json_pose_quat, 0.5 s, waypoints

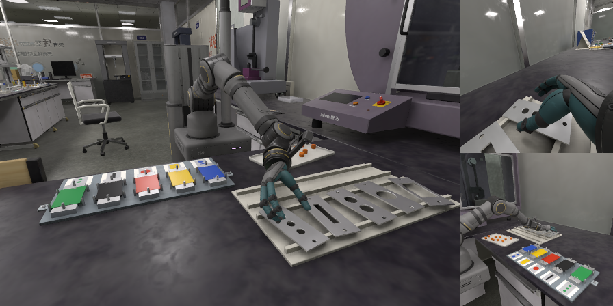R 736 -7 850, 81 13 -57, 24 -96 12, 67, tips 13 0 105, 17 79 105, 3 79 105. Base. Camera 1055 -261 1112, -87 34 -35, 37 93 -1
{"arm": {"position": [0.736, -0.007, 0.850], "rotation": [0.001, -0.877, -0.137, -0.461], "gripper": 0.067, "thumb": [0.013, 0.000, 0.105], "index": [0.017, 0.079, 0.105], "middle": [0.003, 0.079, 0.105]}, "base": [0.000, 0.000, 0.000]}

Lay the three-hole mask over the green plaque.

{"arm": {"position": [0.735, -0.009, 0.826], "rotation": [0.002, -0.876, -0.138, -0.462], "thumb": [0.013, -0.001, 0.105], "middle": [0.004, 0.079, 0.105]}}
